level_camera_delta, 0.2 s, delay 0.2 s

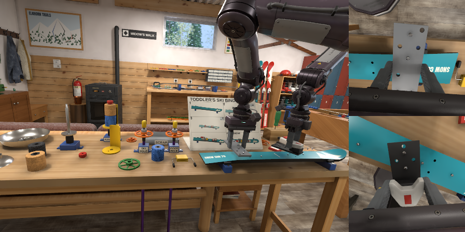R 535 267 701, 0 100 0, 82 0 58, 57. L 275 272 662, 0 100 1, -99 0 -10, 51. Base. Camera 385, 1 24 97, 100 -6 0

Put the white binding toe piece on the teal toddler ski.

R539504522500442500490 L539508518500557500490
